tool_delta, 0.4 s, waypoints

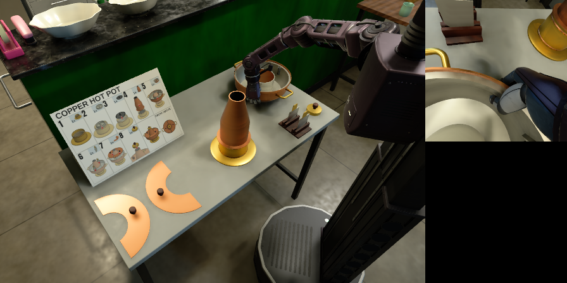R 221 902 1065, 31 87 38, -13 43 -89, 0, tips 15 40 100, 18 48 106, 5 47 106, -10 46 102, -23 44 91. Base. Camera 1694, 0 75 66, 100 0 0

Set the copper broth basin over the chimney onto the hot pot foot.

R511477451505500500500t501519489i498475486m499485490r500492496l501498499
